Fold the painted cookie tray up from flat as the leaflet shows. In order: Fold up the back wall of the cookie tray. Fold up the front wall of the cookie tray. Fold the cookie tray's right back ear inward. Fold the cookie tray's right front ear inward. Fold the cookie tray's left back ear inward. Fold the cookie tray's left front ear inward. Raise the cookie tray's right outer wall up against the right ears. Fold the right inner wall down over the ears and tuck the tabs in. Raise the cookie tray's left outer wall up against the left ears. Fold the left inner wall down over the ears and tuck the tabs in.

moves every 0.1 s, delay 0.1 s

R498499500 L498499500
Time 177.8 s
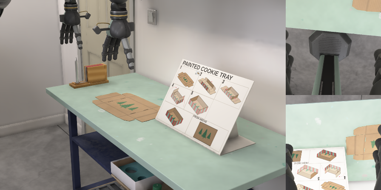C519 R486586593501600500443500582126t500425645i523574647m500574647r477574647e433494543 L425591696499600500556501417126t500576645i523426647m500426647r477426647e367497736

hold
R499499499
R499499497500501500500
R498499495501502500500
R498499493502503499500
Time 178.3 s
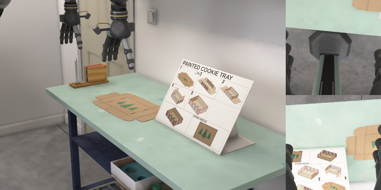C519 R486586592500600501444500583126t500425645i523574647m500574647r477574647e433495542 L425591696499600500556501417126t500576645i523426647m500426647r477426647e367497736

R498499491502504499500e496502493
R498500490502505500500e495500494
R498501489502505500500e495503493
R497502488503506501500e495507490 L499500501
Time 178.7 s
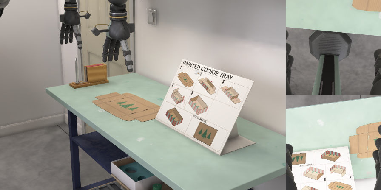C519 R486586588501600504450497586126t500425645i523574647m500574647r477574647e430497538 L425591696499600500556501417126t500576645i523426647m500426647r477426647e367497736

R496503488504506501500e494508488
R496505488504507501500e493509487
R495506488504507501500e493511487
R494507490505507501500e493513486
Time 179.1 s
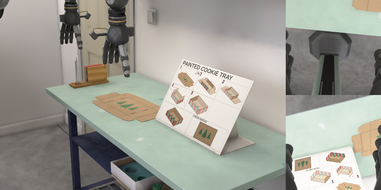C519 R485589582500599511459490591126t500425645i523574647m500574647r477574647e427501531 L425591696499600500556501417126t500576645i523426647m500426647r477426647e367497736

R493509492505507501500e494515487
R492512494505507502500e495517488
R492514497506506503500
R492514501507506503500
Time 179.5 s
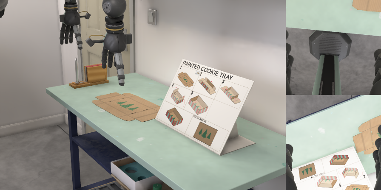C519 R483594580498598519469481593126t500425645i523574647m500574647r477574647e424509525 L425591696499600500556501417126t500576645i523426647m500426647r477426647e367497736

R490516505507505503500e497525489
R489517509508504504500e499529490
R489517513508504504500e502527495
R490517518507503504500e504527497
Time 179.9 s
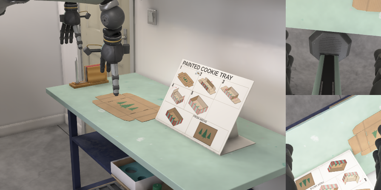C519 R479601584494595531477469592126t500425645i523574647m500574647r477574647e422519521 L425591696499600500556501417126t500576645i523426647m500426647r477426647e367497736

R489517523507502505500e507532499
R489516528508501505500e509531503
R489514531507499504500e511528505
R488513534507498504500e512526508
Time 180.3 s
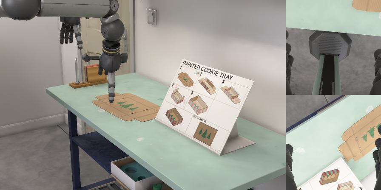C519 R475609595488590541481457588126t500425645i523574647m500574647r477574647e425531521 L425591696499600500556501417126t500576645i523426647m500426647r477426647e367497736

R489509537506497504500e515526510
R489507539505496504500e516523514
R489505540505495503500e517519516
R489503540504495502500e520514518
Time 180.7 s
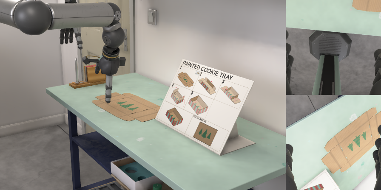C519 R470613612480586547479449583126t500425645i523574647m500574647r477574647e432540527 L425591696499600500556501417126t500576645i523426647m500426647r477426647e367497736

R488501540502494502500e519510521
R489498538502494501500e520508522
R489497536501493500500e520503523
R489496532499493500500e521499525
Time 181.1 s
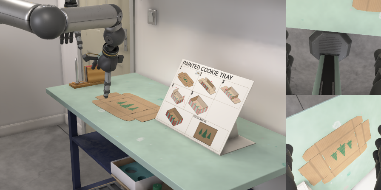C519 R465613629474584547472446580126t500425645i523574647m500574647r477574647e440543536 L425591696499600500556501417126t500576645i523426647m500426647r477426647e367497736

R490494529498493499500e519495525
R491494525498493498500e516492523
R492494522497494497500e517489523
R494494519496494497500e516487524
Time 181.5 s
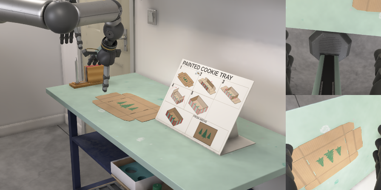C519 R462611640471586541463450578126t500425645i523574647m500574647r477574647e447539546 L425591696499600500556501417126t500576645i523426647m500426647r477426647e367497736

R496493516496495497500e513486522
R497493512495495496500e511483521
R498493509495496495500e508480520
R500492507495496495500e507479520
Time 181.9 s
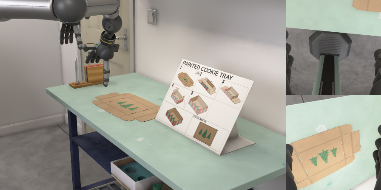C519 R461609646473591533454458578126t500425645i523574647m500574647r477574647e452532554 L425591696499600500556501417126t500576645i523426647m500426647r477426647e367497736

R502492505494497495500e507480518
R503492503494498495500e505480517
R504491501495498495500e503480514
R504492499495498495500e502482512
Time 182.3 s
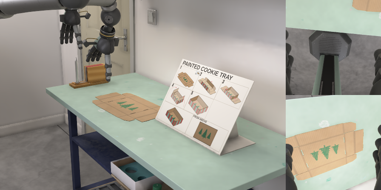C519 R463606647479595525449468580126t500425645i523574647m500574647r477574647e453523560 L425591696499600500556501417126t500576645i523426647m500426647r477426647e367497736

R504492499495499495500e502484512
R505493498496499495500e501485512
R505493498496499495500e500485509
R504493498497500496500e499486508
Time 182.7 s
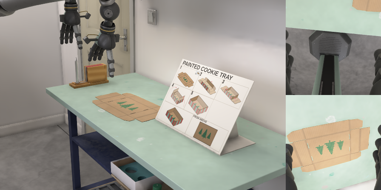C519 R466603646486597518445477580126t500425645i523574647m500574647r477574647e453516564 L425591696499600500556501417126t500576645i523426647m500426647r477426647e367497736

R503494498497500497500e499488506
R503495497498500497500e499490506
R502496498498500498500
R500497499
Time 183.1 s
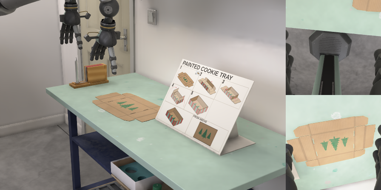C519 R468601645490598515445482581126t500425645i523574647m500574647r477574647e453512566 L425591696499600500556501417126t500576645i523426647m500426647r477426647e367497736

hold
R499498500
hold
R499499500
hold
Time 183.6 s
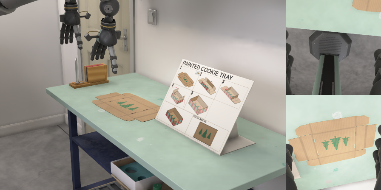C519 R468601645490598515445482581126t500425645i523574647m500574647r477574647e453512566 L425591696499600500556501417126t500576645i523426647m500426647r477426647e367497736

hold
hold
R497498500
hold
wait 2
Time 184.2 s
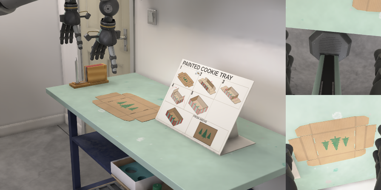C519 R468600644490598515445482581126t500425645i523574647m500574647r477574647e453512566 L425591696499600500556501417126t500576645i523426647m500426647r477426647e367497736

B501498499
B504489496
B509475490
R501501498500500500500 B515461485
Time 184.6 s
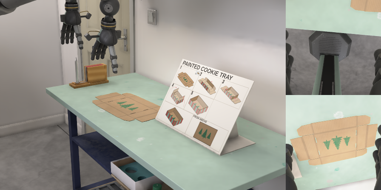C519 R471600641491599514445483582126t500425645i523574647m500574647r477574647e456512561 L429591693500600500555500416126t500576645i523426647m500426647r477426647e373497733

B518452482
B520447480
B519447479
B518452481
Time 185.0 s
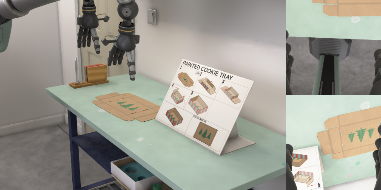C519 R492601617491598515451482585126t500425645i523574647m500574647r477574647e471512540 L454591671499600500550501413126t500576645i523426647m500426647r477426647e398497716

B514462485
B509475490
B504489495
hold
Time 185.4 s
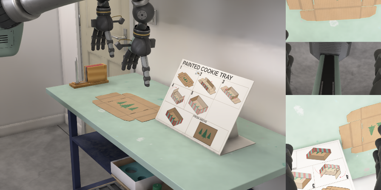C519 R502601604491598516453482587126t500425645i523574647m500574647r477574647e479511528 L465591659499600501547501412126t500576645i523426647m500426647r477426647e411497707

hold
hold
hold
hold
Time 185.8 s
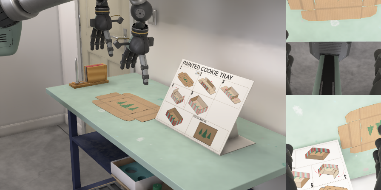C519 R501600605492598515453483587126t500425645i523574647m500574647r477574647e478512528 L464591661499600500547500412126t500576645i523426647m500426647r477426647e411497706

hold
hold
hold
R498498501
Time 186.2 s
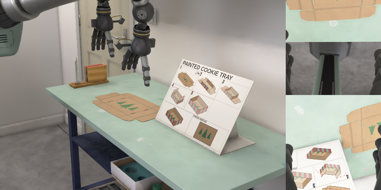C519 R501601604491598515453482587126t500425645i523574647m500574647r477574647e478512528 L465591660499600500547501412126t500576645i523426647m500426647r477426647e411497706

R499499501t500501500i500499500m500499500r500499500 L499500501
R498500504501500501500t500503500i500498500m500498500r500498500 L506503504
R496501509502500501500t500507502i500496501m500496501r500496501 L513507509
R495502515503500501500t500500499i500499500m500499500r500499500 L518518514
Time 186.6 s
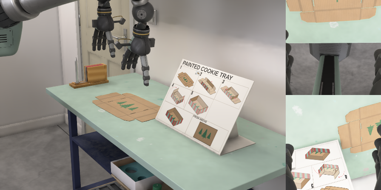C519 R501601606490598517454481586126t500428646i523571647m500571647r477571647e479512528 L468593662499600500547501412126t500576645i523426647m500426647r477426647e412498706

R494505520503500501500t500502500i500497500m500497500r500497500 L520529516
R494508521503500501500t500504499i500494499m500494499r500494499 L518537514
R495510520503500501500t500508499i500491499m500491499r500491499 L516540512500500499500
R495512518503500502500t500510499i500490499m500490499r500490499 L513541510
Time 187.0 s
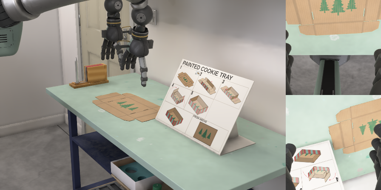C519 R499604615489597521454476586114t500432645i523565647m500565647r477565647e481514533 L476608668499600500547501412126t500576645i523426647m500426647r477426647e418508704

R494514517503500502500t500509500i500496500m500496500r500496500 L511542508
R495516516503500501500t500508500i500496500m500496500r500496500 L509542508
R495518515503500501500t500506500i500494500m500494500r500494500 L508543507
R495519513503500501500t500506500i500490500m500490500r500490500e505510509 L507544506
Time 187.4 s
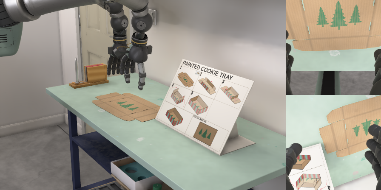C519 R497612622486596525455471584098t500442645i523558646m500558646r477558646e483519537 L481627672499600500547500412126t500576645i523426647m500426647r477426647e422520702

R496518511504500501500t500507500i500494500m500494500r500494500e504510508 L506542506
R497515508504500501500t500507500i500494500m500494500r500494500 L504535504500500498500
R497511506503500501500t500507500i500495500m500495500r500495500 L503525502
R498505503t500507499i500495500m500495500r500495500 L500513501
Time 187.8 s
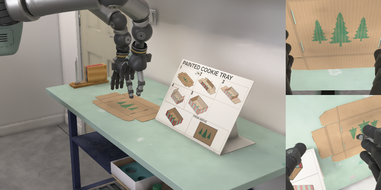C519 R496619626484594530455466583083t500449645i523550646m500550646r477550646e485523539 L484643673500600500547500412126t500576645i523426647m500426647r477426647e425531699

R498501501t500503500i500498500m500498500r500498500 L499503501
Rt500508500i500493500m500493500r500493500
Rt500496500i500499500m500499500r500499500
Rt500499500i500498500m500498500r500498500
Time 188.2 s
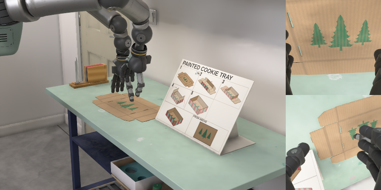C519 R496619626484594530455466583074t500452645i523545646m500545646r477545646e485523539 L484644674500600500547500412126t500576645i523426647m500426647r477426647e425532699

Rt500501500i500498500m500498500r500498500
Rt500515499i500492500m500492500r500492500
Rt500502500i500500501m500500501r500500501 L498498500
Ri500502500m500502500r500502500
hold
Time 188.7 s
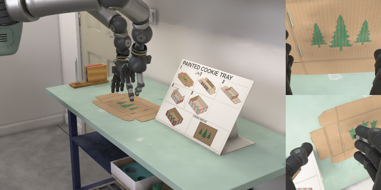C519 R496619626484594530455466583066t500458645i523542647m500542647r477542647e485523539 L484643674500600500547500412126t500576645i523426647m500426647r477426647e425532699

hold
hold
L499507500
L499515500
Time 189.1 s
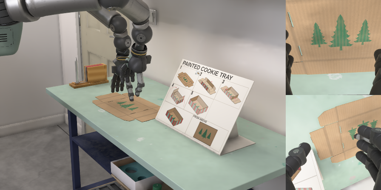C519 R496619626484594530455466583073t500454645i523545647m500545647r477545647e485523539 L484644674500600500547500412126t500576645i523426647m500426647r477426647e425532699

L499519499
L500518499
L500515499
L497512500
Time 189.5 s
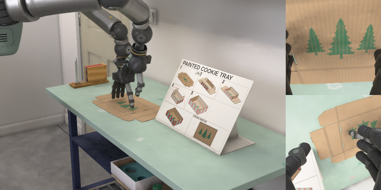C519 R496619626484594530455466583073t500454645i523545647m500545647r477545647e485523539 L484652673500600500547500412126t500576645i523426647m500426647r477426647e426538697

L491507499500502500500e498511504
L483502497500504500500e496506511
L472501494500507500500
L466501492499508500500
